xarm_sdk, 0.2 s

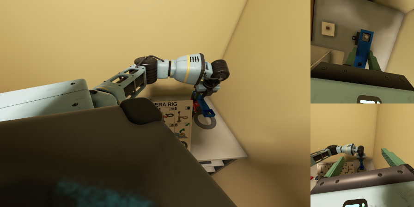R 379 -63 1371, 52 85 -7, 84 -50 20, 110. L 596 333 999, 15 28 -95, 89 -46 1, 33. Base. Head 57 43. Camera 112 70 1399, 39 61 -69, 84 -54 0
right.set_servo_cartesian([379.4, -62.9, 1371.0, 109.0, -77.8, 129.8])
right.set_gripper_position(850)
left.set_servo_cartesian([595.6, 333.0, 999.1, 179.7, -18.5, 62.4])
left.set_gripper_position(257)
base.move(0.0, 0.0, 0.0)
head.move(57.4, 43.3)

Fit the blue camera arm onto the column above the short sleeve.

right.set_servo_cartesian([379.2, -63.0, 1371.3, 108.9, -77.8, 129.8])
left.set_servo_cartesian([595.6, 333.1, 998.3, 179.7, -18.3, 62.4])
left.set_gripper_position(3)
head.move(57.3, 43.3)
